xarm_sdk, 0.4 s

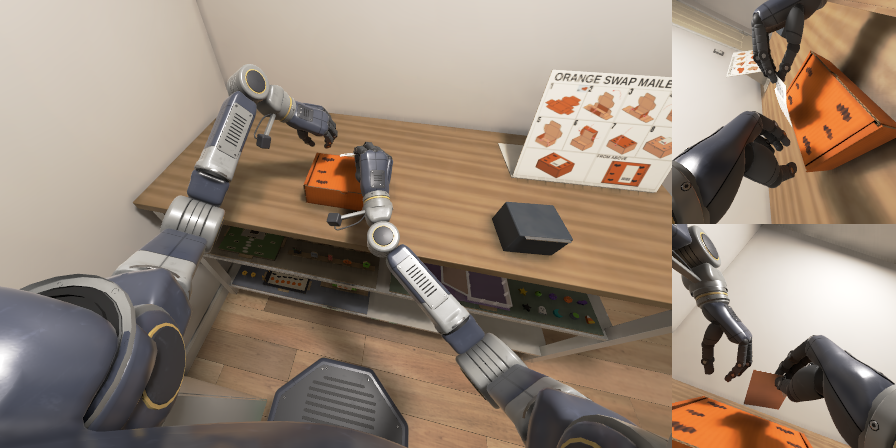R 616 62 158, 87 37 -31, 35 -4 94, 0, tips 15 41 124, 21 53 125, 4 50 125, -12 46 121, -28 49 109. L 681 182 132, 47 -1 -88, -10 99 -7, 26, tips 15 -26 124, 21 -67 125, 4 -67 125, -13 -68 121, -28 -70 109. Base. Head 12 53. Camera 107 15 539, 59 12 -80, 20 -98 0
right.set_servo_cartesian([615.6, 61.8, 157.6, 108.3, -9.5, 110.1])
right.set_gripper_position(0)
right.move_thumb(15.1, 41.5, 123.8)
right.move_index(20.5, 52.6, 124.8)
right.move_middle(4.2, 49.9, 125.4)
right.move_ring(-12.1, 46.2, 121.2)
right.move_little(-27.8, 49.3, 109.3)
left.set_servo_cartesian([681.3, 182.0, 131.8, -175.6, 27.9, -172.1])
left.set_gripper_position(231)
left.move_thumb(14.7, -26.3, 124.5)
left.move_index(20.7, -67.4, 125.0)
left.move_middle(3.9, -67.5, 125.1)
left.move_ring(-12.6, -67.6, 121.5)
left.move_little(-27.6, -70.2, 109.4)
base.move(0.0, 0.0, 0.0)
head.move(11.6, 52.8)

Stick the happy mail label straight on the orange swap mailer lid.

right.set_servo_cartesian([603.5, 59.0, 122.0, 106.7, -15.6, 102.9])
right.move_thumb(15.0, 46.2, 122.3)
right.move_index(20.4, 49.4, 123.6)
right.move_middle(4.2, 47.6, 124.1)
right.move_ring(-11.9, 45.9, 120.6)
right.move_little(-28.0, 48.9, 109.1)
left.set_servo_cartesian([679.1, 181.1, 131.9, -175.6, 27.9, -172.1])
left.set_gripper_position(233)
left.move_thumb(14.4, -26.1, 124.1)
left.move_index(20.7, -67.6, 125.1)
left.move_middle(4.0, -67.7, 125.1)
left.move_ring(-12.7, -67.6, 121.5)
left.move_little(-27.7, -70.0, 109.4)
